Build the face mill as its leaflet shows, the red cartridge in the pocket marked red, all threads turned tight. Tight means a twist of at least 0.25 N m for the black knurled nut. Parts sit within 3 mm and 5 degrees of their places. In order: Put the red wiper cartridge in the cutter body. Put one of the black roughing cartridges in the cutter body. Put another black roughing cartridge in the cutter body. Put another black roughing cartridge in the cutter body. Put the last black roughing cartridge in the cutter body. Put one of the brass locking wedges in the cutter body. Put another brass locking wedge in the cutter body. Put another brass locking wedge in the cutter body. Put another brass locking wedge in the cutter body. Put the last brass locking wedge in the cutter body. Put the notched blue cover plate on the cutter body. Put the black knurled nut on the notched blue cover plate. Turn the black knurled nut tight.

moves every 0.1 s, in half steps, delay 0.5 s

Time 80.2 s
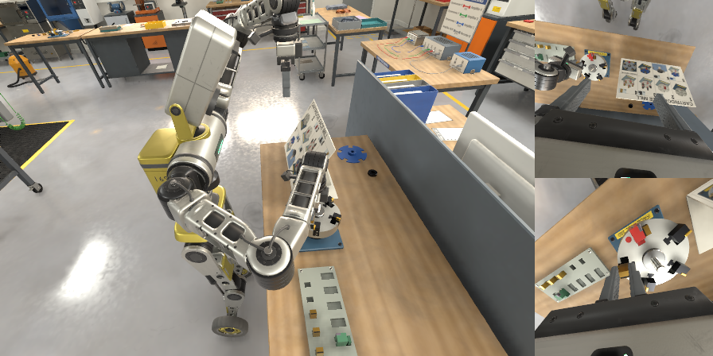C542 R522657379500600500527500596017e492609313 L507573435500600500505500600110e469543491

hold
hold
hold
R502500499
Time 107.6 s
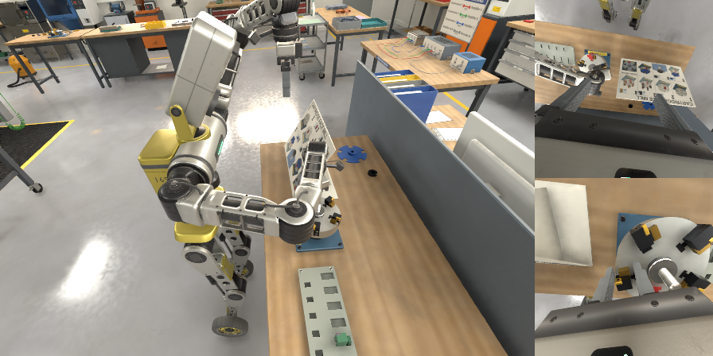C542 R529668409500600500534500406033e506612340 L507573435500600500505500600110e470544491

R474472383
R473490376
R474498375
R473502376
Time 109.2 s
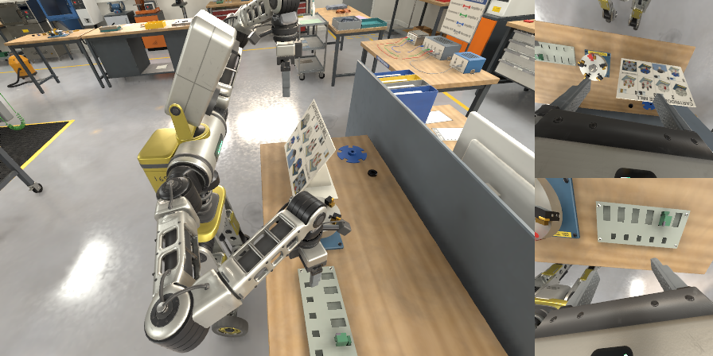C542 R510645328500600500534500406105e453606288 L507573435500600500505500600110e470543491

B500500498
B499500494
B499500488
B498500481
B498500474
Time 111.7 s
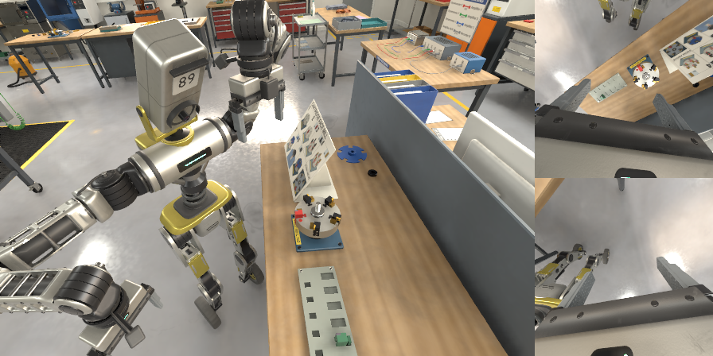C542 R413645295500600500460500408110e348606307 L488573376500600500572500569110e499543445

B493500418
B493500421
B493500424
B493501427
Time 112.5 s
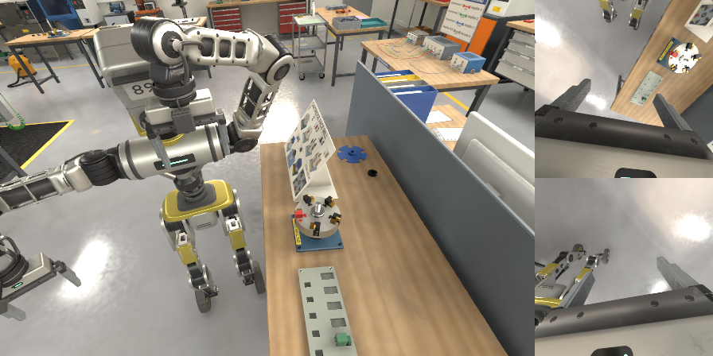C542 R350645317500600500421500439110e299606360 L454573352500600500597500526110e497543407

B495500451
B496500456
B497500462
L502500499 B497500468
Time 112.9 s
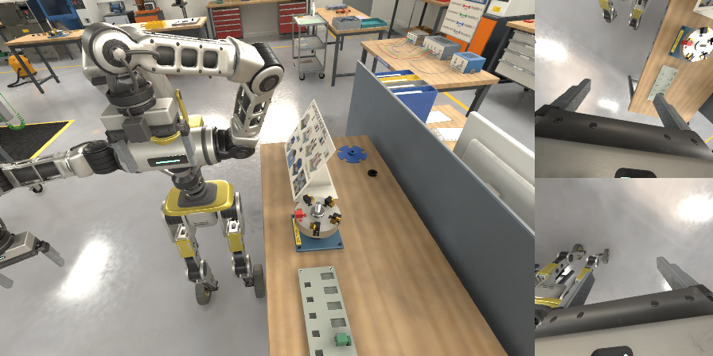C542 R329645334500600500410500456110e287606387 L438573348500600500600500506110e491543393

R501500497 B497500475
B498500481
R502500499 B499500488
B499500494
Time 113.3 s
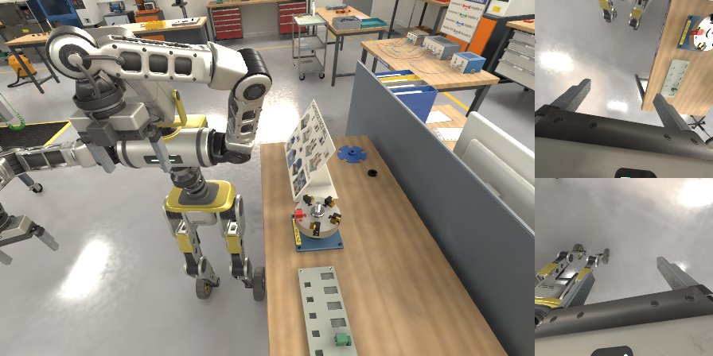C542 R316645349500600500405500469110e282606408 L427573347500600500600500492110e485543383

B495500504
B486500517
B474500532
R504498503 L506498506 B463499545
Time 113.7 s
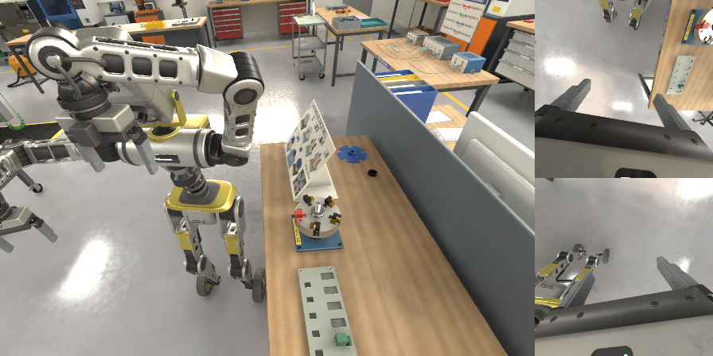C542 R311645356500600500403500476110e281606419 L421573347500600500599500485110e481543379

B453498556
B445497565
R500498500 B440496572
B437495576
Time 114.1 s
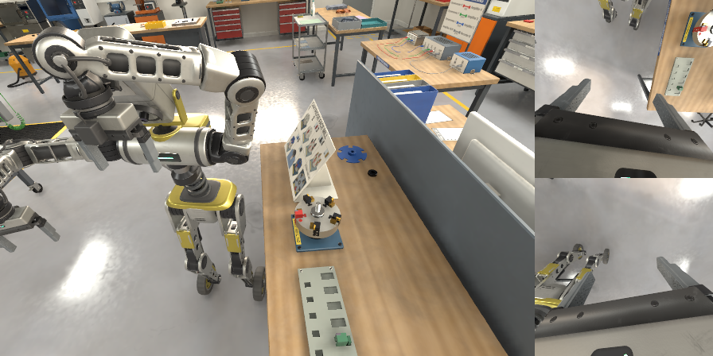C542 R314646357500600500404500473110e281606420 L424573350500600500599500488110e482543382

R500500500 B437495576
B440496573
B445496567
B451497560
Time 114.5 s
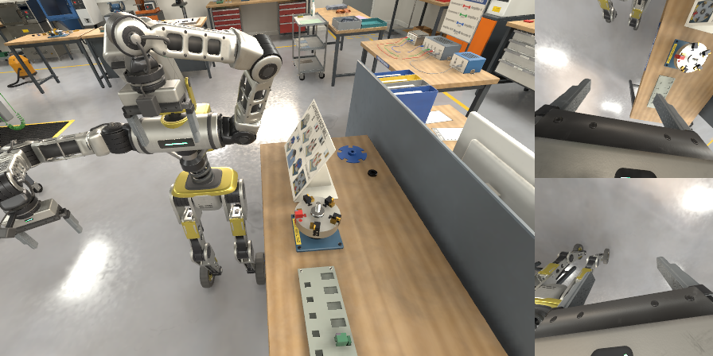C542 R330646362500600500410500457110e287606418 L440573375500600500600500505110e491544412

B459498549
B470499537
R499500498 B482500523
R498502496 L499502494 B494500511
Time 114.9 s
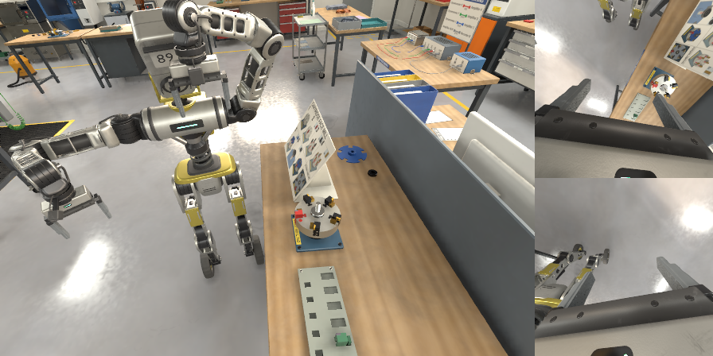C542 R349645372500600500421500438110e294606417 L453573409500600500596500527110e495544457

R498502496 B505500511
B516500525
B525501543
R505500497 B532502557
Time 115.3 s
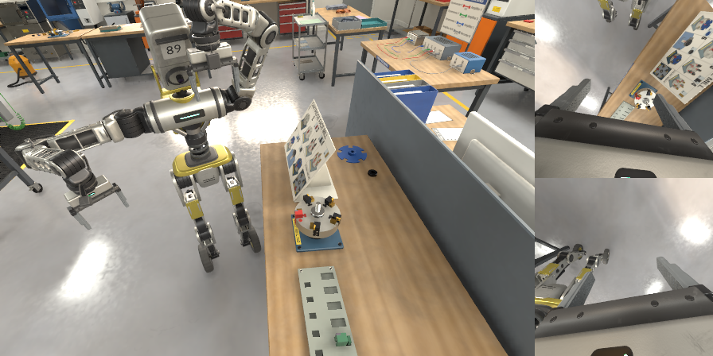C542 R359645381500600500430499428110e299606418 L457572431500600500592500539110e491544487

B536502565
L503500501 B537502568
R500500500 B536502565
B531502556
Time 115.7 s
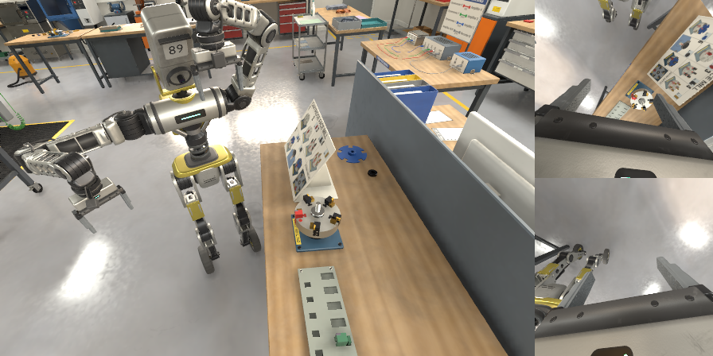C542 R366645375500600500435500424110e303606412 L461573431500600500590500544110e492543490

B524502543
B514501527
L496498500
R494500501
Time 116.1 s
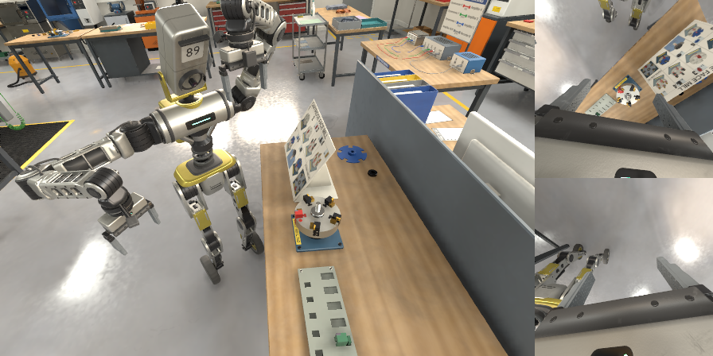C542 R398645356500600500450500413110e327606382 L481573429500600500580500561110e499544493

hold
hold
R503500501
hold
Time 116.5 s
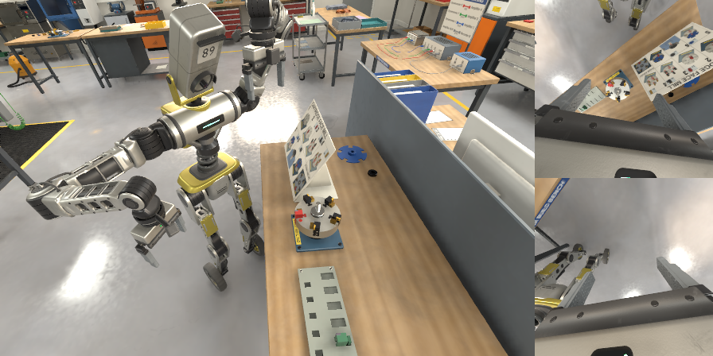C542 R419645349499600500460500408110e349606363 L493573430500600500572500569110e504544497

hold
hold
hold
L507492505500500500475e509506500
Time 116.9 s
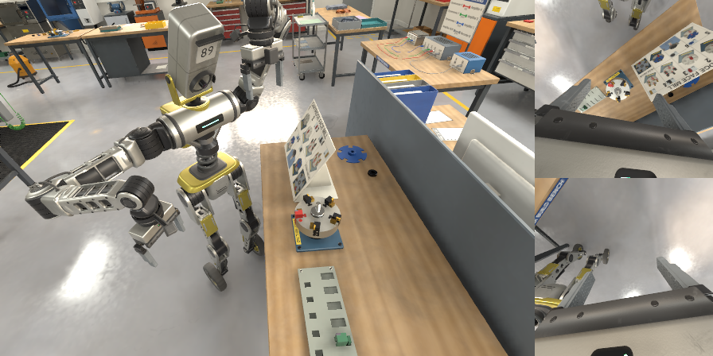C542 R417645349500600500460500408110e348606364 L492573430500600500572500569110e503544497

L519482515500500500460e520512503
L544476536500500500464
L569480556
L587502569
L595530576e547536572
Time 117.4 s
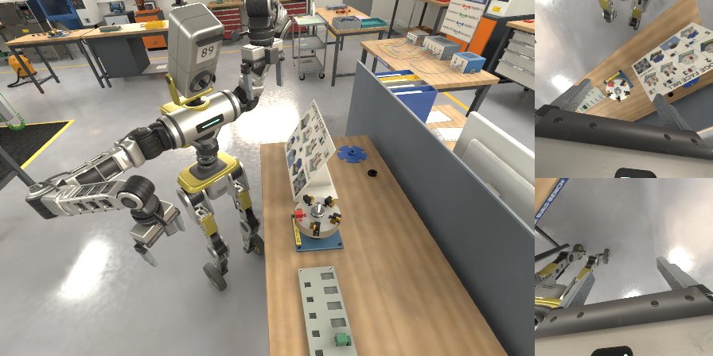C542 R417645349500600500460500408110e348606364 L492573430500600500572500569110e503544497

L598560577e550550585
L598580577e551564586
L598592577e549576583
L598594577e541582578
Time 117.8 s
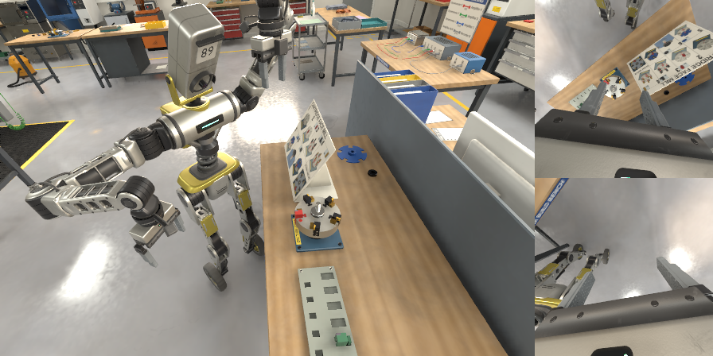C542 R417645349500600500460500408110e348606364 L501569437500600500572500569059e509547501

L598594577e534584572
L596594578e526586566
L596594578e517586561
L598596577e509584554
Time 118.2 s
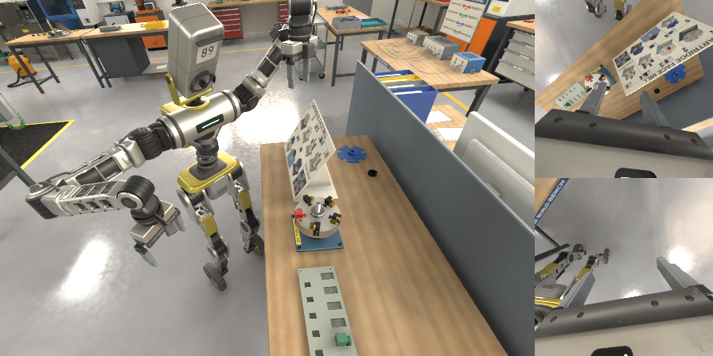C542 R417645349500600500460500408110e348606364 L521580453500600500572500569059e520557518

L598594577e506584545
L598594577
L599594579
L599594579
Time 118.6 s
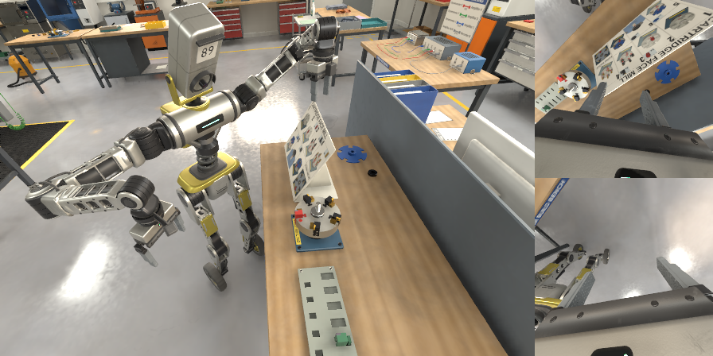C542 R417645349500600500460500408110e348606364 L542600469499600500573501569059e528575533

L599594579
L597594575
L588594567
L573592556
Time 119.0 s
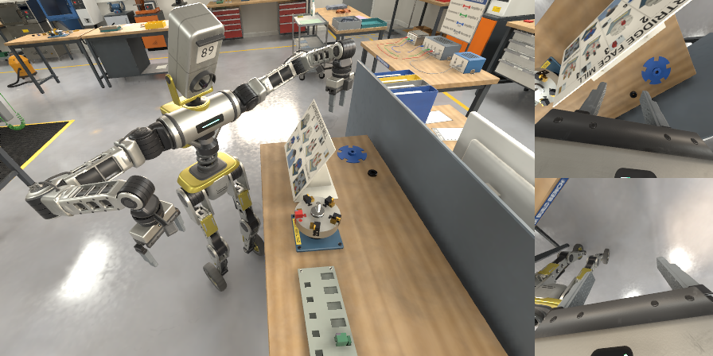C542 R417645349500600500460500408110e348606364 L563620485499600500573501569059e529593543

L547592534
L524592515e507522496
L510592502e504522495
L504592500
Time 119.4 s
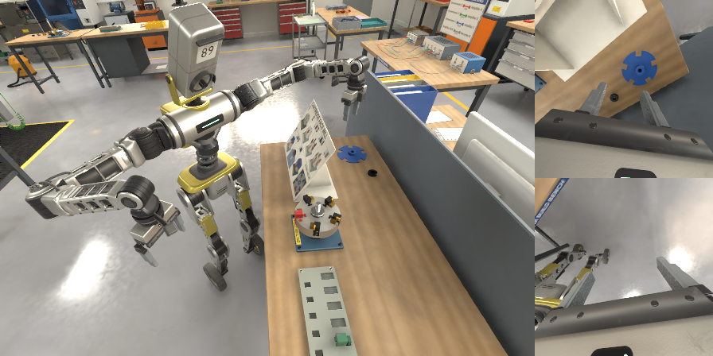C542 R417645349500600500460500408110e348606364 L583641502499600500573501569059e529601546

L503592496
L502590499
L500578500
L500564500
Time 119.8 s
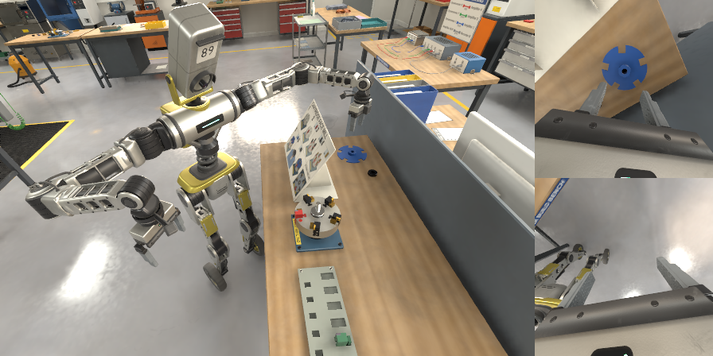C542 R417645349500600500460500408110e348606364 L593661510499600500573500569059e530604544

L499540498
L499520498
Re499500498 Le498508501
hold
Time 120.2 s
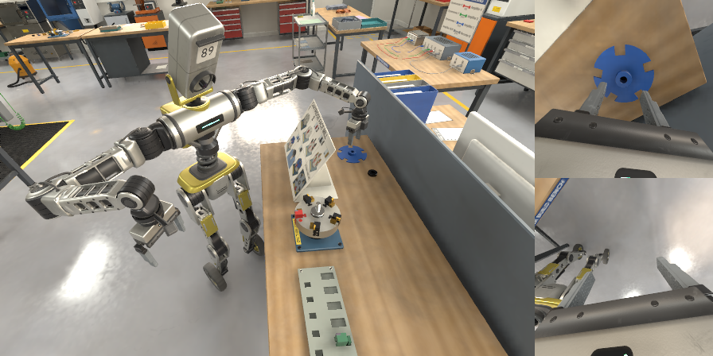C542 R417645349500600500460500408110e348606364 L594681510499600500573500569059e532607541

L501500502
hold
hold
L499504498
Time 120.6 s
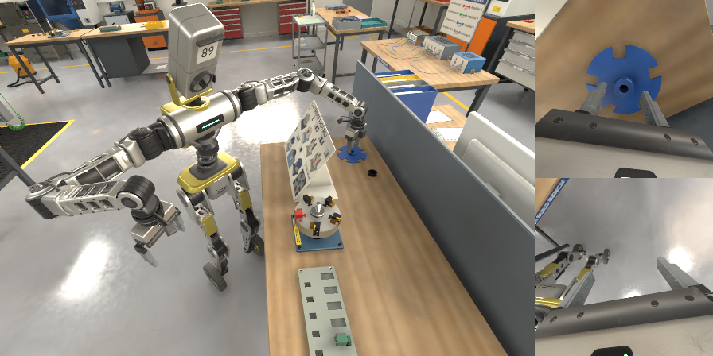C542 R417645349500600500460500408110e348606364 L594690510500600500573500569059e534609539

L501510497
L502520499
L502524499
L501522497
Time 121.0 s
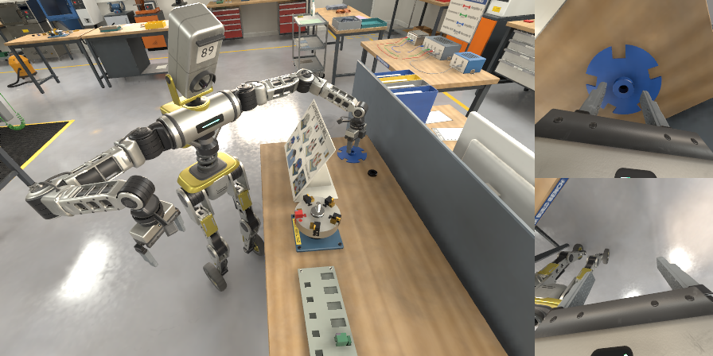C542 R417645349500600500460500408110e348606364 L594691510500600500573500569059e533609539

L500514500
L500506500
hold
L500500500500500500460
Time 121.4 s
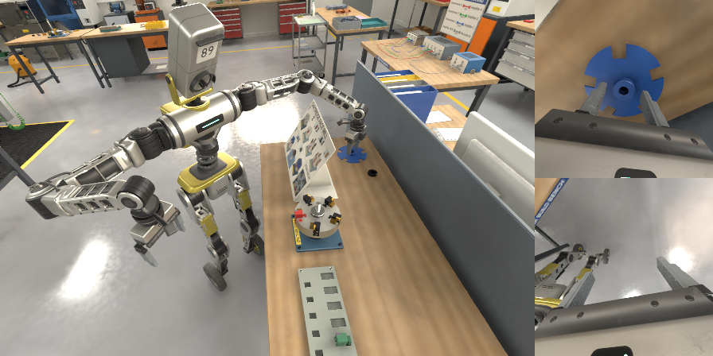C542 R417645349500600500460500408110e348606364 L594694510500600500572500569059e534610538

L500500500500500500460
L500500500500500500460
L500500500500500500490
L500500500500500500490
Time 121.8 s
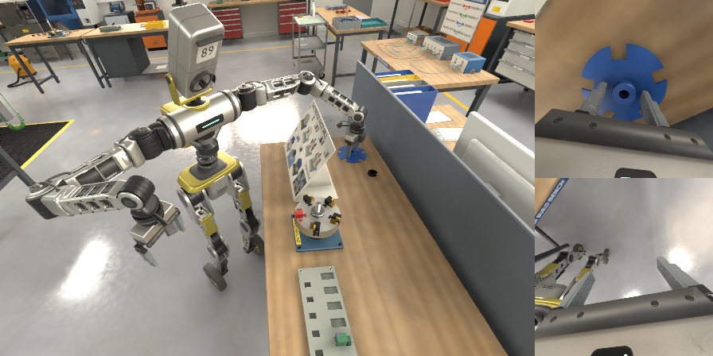C542 R417645349500600500460500408110e348606364 L594696510500600500573500569059e535611537

L500500500500500500490
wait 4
L499488494500498500500
L499470485
L496436459500494500500
L492410434500490500500
L489394406500488500500
L487392391500488500500
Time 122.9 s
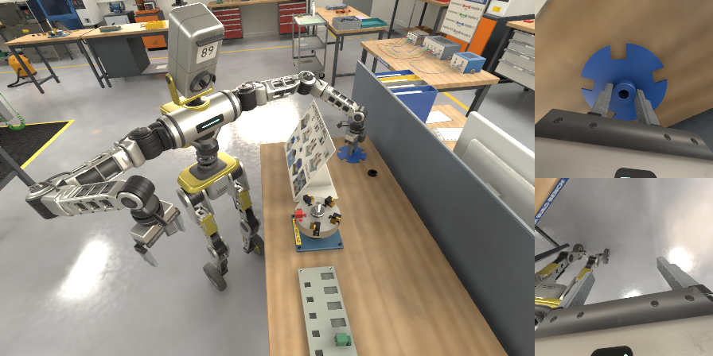C542 R417645349500600500460500408110e348606364 L594696510500600500573500569039e535611537

L485394383500488500500e520460448
L484398381500488500500
L484410381500488500500
L485430383500488500500
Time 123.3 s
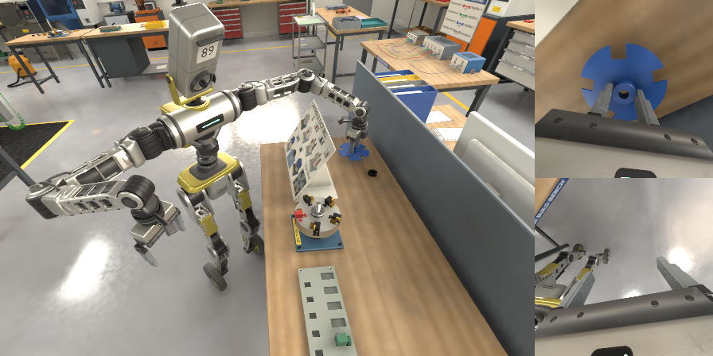C542 R417645349500600500460500408110e348606364 L593684502500600500569500572039e534608537

L485460383498488501500
L485482383498486501500
L486496380500486500500
L486498380500488500500e495492394
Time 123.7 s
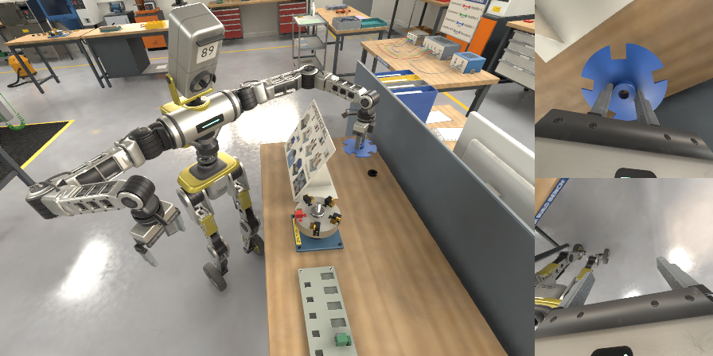C542 R417645349500600500460500408110e348606364 L590662478500600500563500578039e538601528

L485500383500488500500
L485498386499488498500
L474500392499488498500
L461500401499488498500
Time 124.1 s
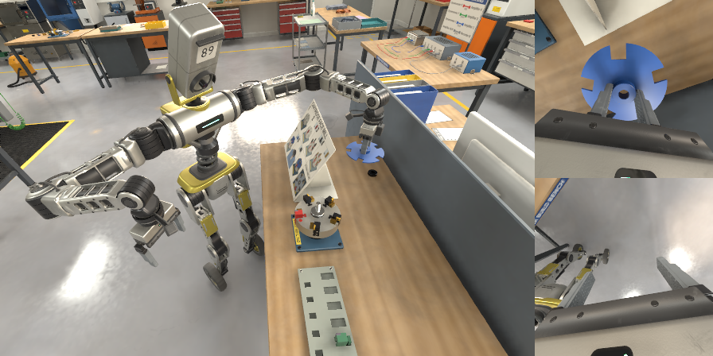C542 R417645349500600500460500408110e348606364 L587652453499600500555500584039e541596509

L438498417500488500500
L417498433500488500500e488486482
L403496445500488500500e493476499
L395498452500486500500e494480501
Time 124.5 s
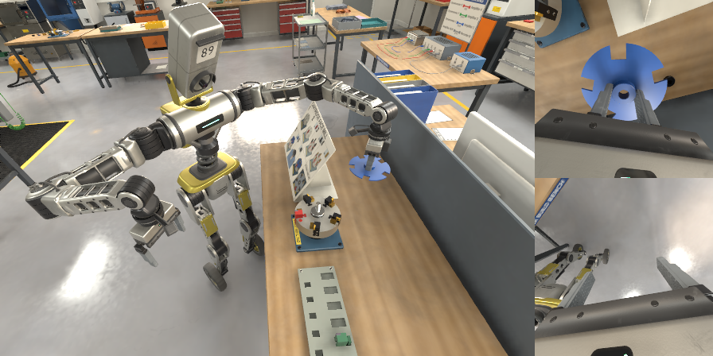C542 R417645349500600500460500408110e348606364 L583652428499600500547500588039e539596485

L391498454498486501500e494482492
L391498454498488501500e488482482
L395496456500488500500e483484473
L404500460500488500500e481490469
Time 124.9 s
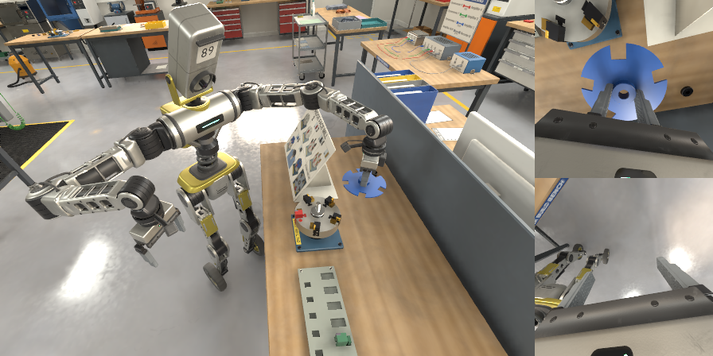C542 R417646349500600500460500408110e348606364 L571652410500600500538500592039e534596472

L427502469501490502500e483496473
L450504479501492502500e487498480
L476506488
L491506496498498501500
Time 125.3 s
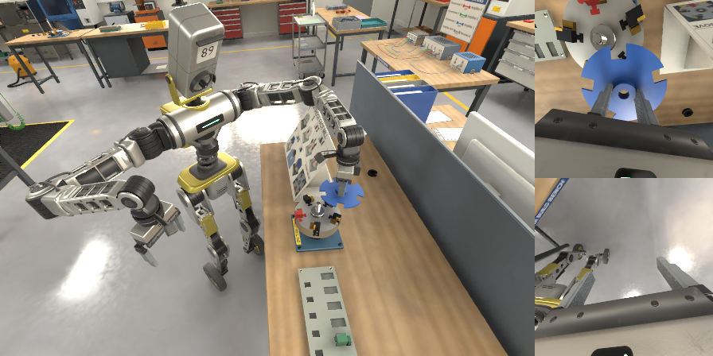C542 R417645349500600500460500408110e348606364 L548652400500600500529500596039e533592470

L499504498
hold
hold
hold
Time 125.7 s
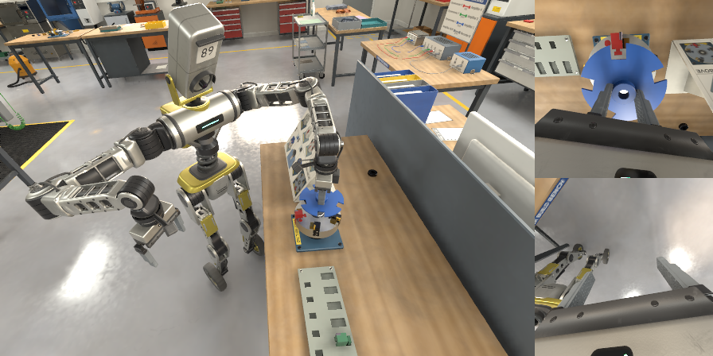C542 R417645349500600500460500408110e348606364 L532653393500600501522499598039e529591465

L498502501
L498506501
L500516500
L501524502
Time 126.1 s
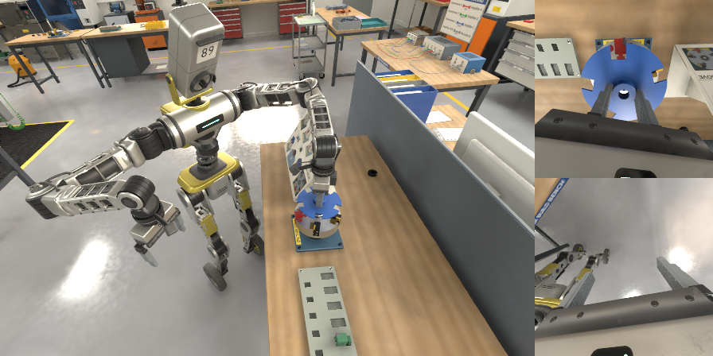C542 R417645349500600500460500408110e348606364 L530654393500600500521500598039e529591464

L501530502
L500530500
L500530500
L500528500
L500518500
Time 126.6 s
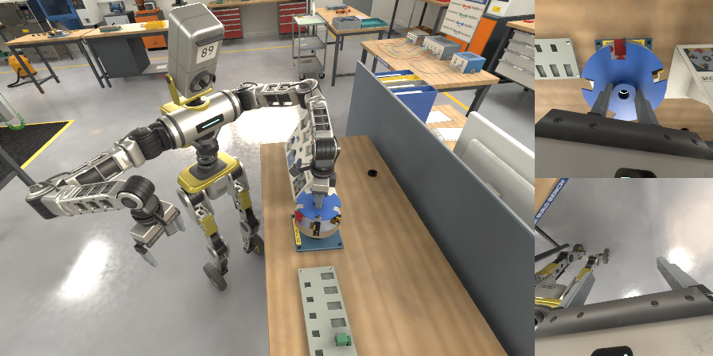C542 R417645349500600500460500408110e348606364 L530656393499600500521500598039e529592464

L500510500
hold
hold
hold
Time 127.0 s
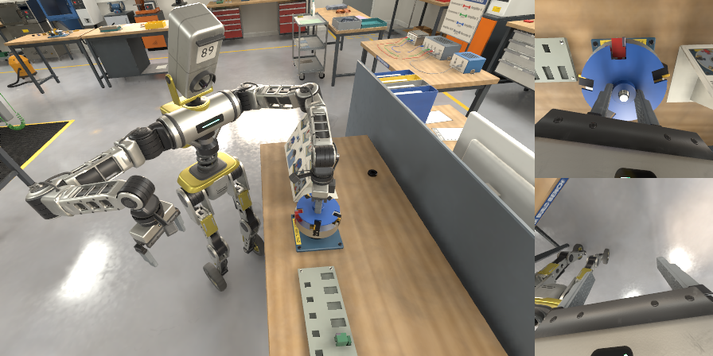C542 R417645349500600500460500408110e348606364 L530663393499600500521500598039e530595464

L500500500
L500502500
L500504500
L500506500500502500500
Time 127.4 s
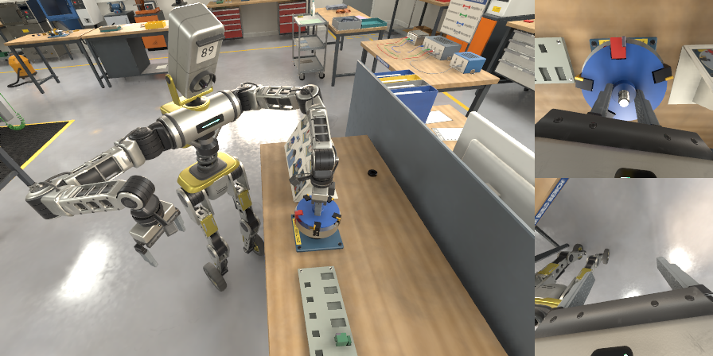C542 R417645349500600500460500408110e348606364 L530665393500600500521500598039e530597464

hold
L500508500500500500521
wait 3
L500498500
L500488500
L501470502e498480501
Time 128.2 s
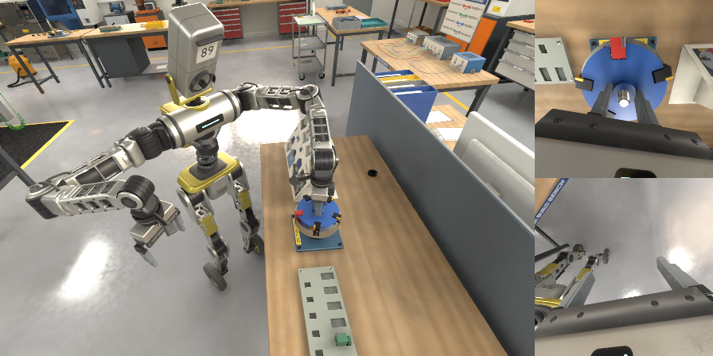C542 R417645349500600500460500408110e348606364 L530665393500600500522500598044e530597464

L509440504e498466508
L524416510501496497500e498458513
L552410520502492495500e501460522
L576424532501490493500e505466527
L595452542501490493500
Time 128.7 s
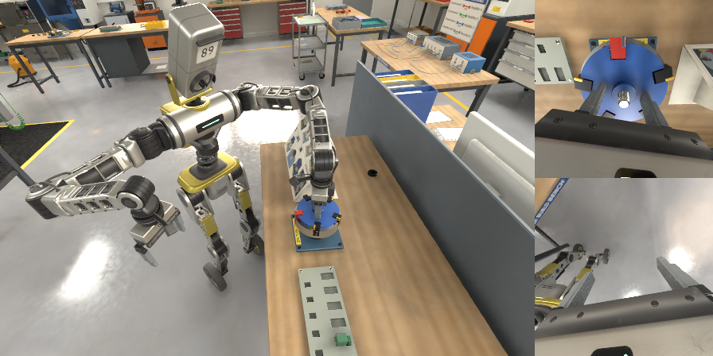C542 R417645349500600500460500408110e348606364 L530665393500600500522500598060e530597464

L606480546502488492500
L610502546502488492500
L611518547502488490500
L610534550502488490500
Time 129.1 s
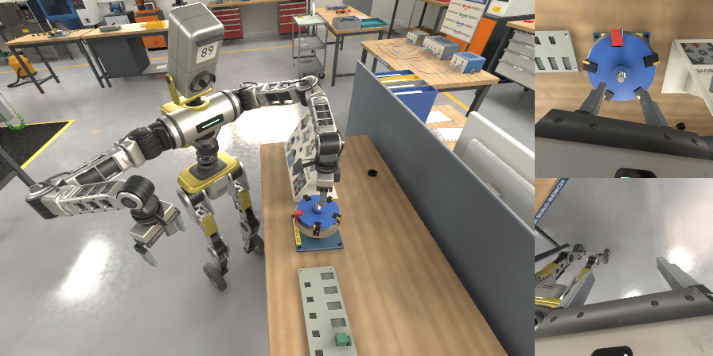C542 R417645349500600500460500408110e348606364 L536650395502600500519499598060e530589467

L605548553502488490500e513530511
L593558564500488491500e518526529
L582562577500488491500e521524548
L568562593500488491500e525520568
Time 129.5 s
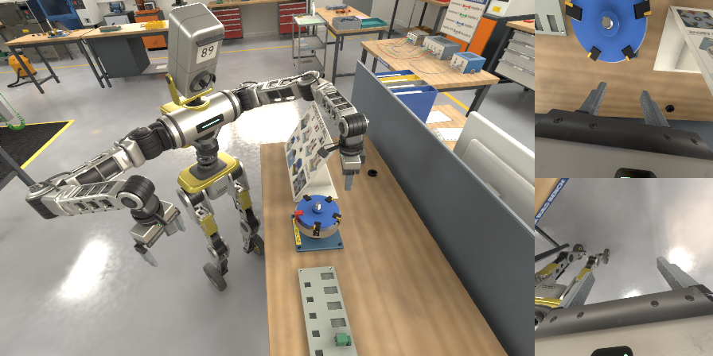C542 R417645349500600500460500408110e348606364 L557644404507600502511498599060e532588472

L556562601499488489500
L550562607499490489500
L548562608500490491500
L548562608500488491500
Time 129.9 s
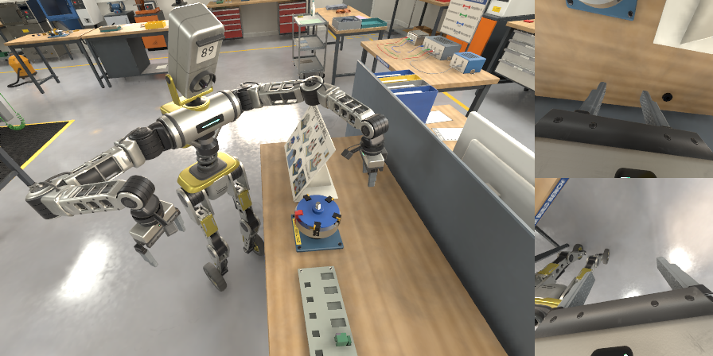C542 R417645349500600500460500408110e348606364 L579653415513599503502497600060e536594476

L546562607500488491500e506520562
L545554601500488491500
L539546590498490492500
L529536566499492494500
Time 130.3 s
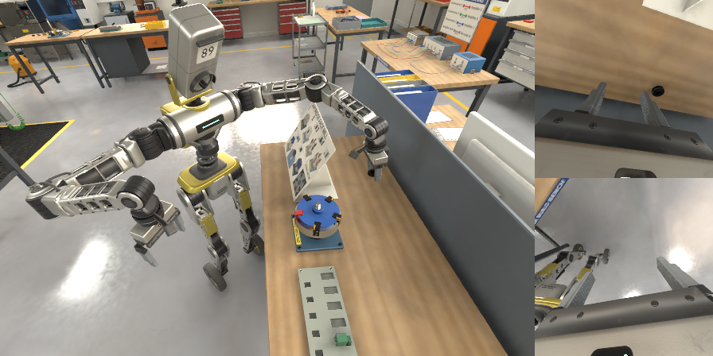C542 R417645349500600500460500408110e348606364 L593666436520598504493498600060e541599492

L519526540500494496500
L509514518
L504506507
hold
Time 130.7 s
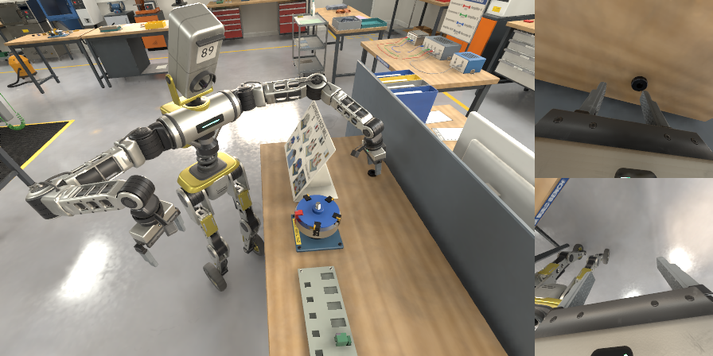C542 R417645349500600500460500408110e348606364 L603679458526597505484499599060e542604506

L499500498
hold
hold
hold
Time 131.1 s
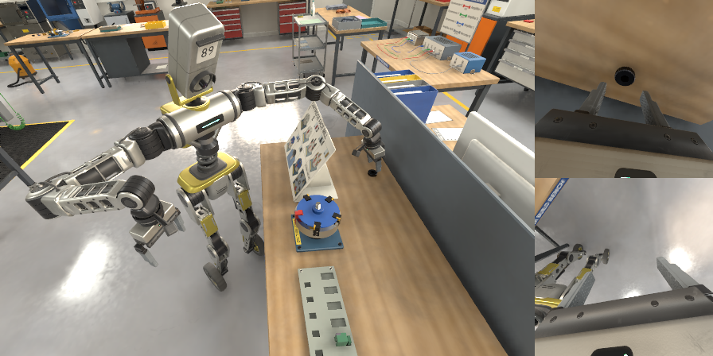C542 R417645349500600500460500408110e348606364 L607685468528596506480500598060e542607511

Le502488490
Le499478489
Le498474488
Le498478488
Le499480485
